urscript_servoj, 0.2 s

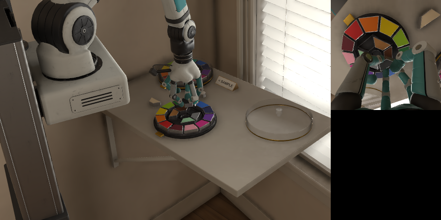R joints -32 51 113 1 16 11, 441 241 62, -1 0 -100, 94 33 -1, 22, tips 0 -19 146, 26 -9 108, 11 16 147, -11 16 147, -25 -9 108. Torso joints 874. Base. Camera -103 -1139 956, 27 80 -53, 93 -37 -8
servoj([-0.5583, 0.8953, 1.9642, 0.0242, 0.2865, 0.1949])
rq_move(219)
set_thumb([0.000, -0.019, 0.146])
set_index([0.026, -0.009, 0.108])
set_middle([0.011, 0.016, 0.147])
set_ring([-0.011, 0.016, 0.147])
set_little([-0.025, -0.009, 0.108])
set_torso([0.874])
set_base([0.000, 0.000, 0.0000])

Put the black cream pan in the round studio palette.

servoj([-0.5199, 0.9288, 1.9230, -0.0081, 0.2921, 0.1884])
rq_move(243)
set_thumb([0.000, -0.007, 0.140])
set_index([0.026, -0.009, 0.109])
set_middle([0.007, 0.006, 0.143])
set_ring([-0.008, 0.007, 0.143])
set_little([-0.026, -0.008, 0.109])
set_base([0.000, 0.000, -0.0001])
